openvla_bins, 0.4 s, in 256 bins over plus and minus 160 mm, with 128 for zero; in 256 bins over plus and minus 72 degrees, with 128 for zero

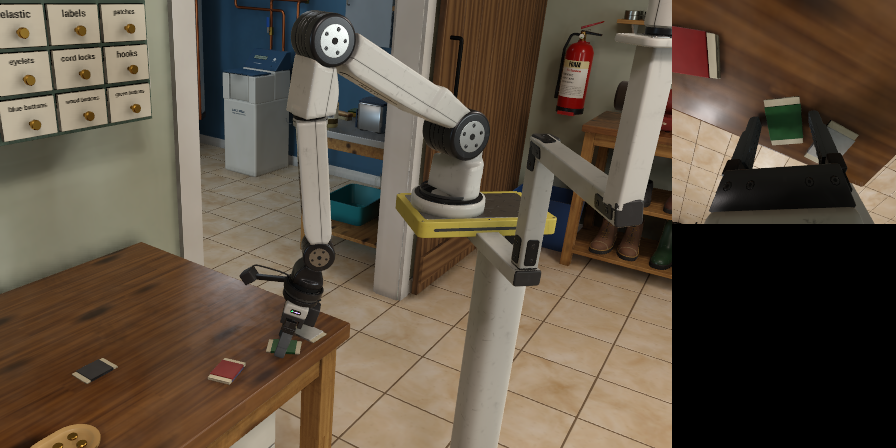R -95 209 1113, -34 87 35, 4 -36 93, 55. Camera 1401, 5 -93 -37

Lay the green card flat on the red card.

128 129 128 128 128 128 113
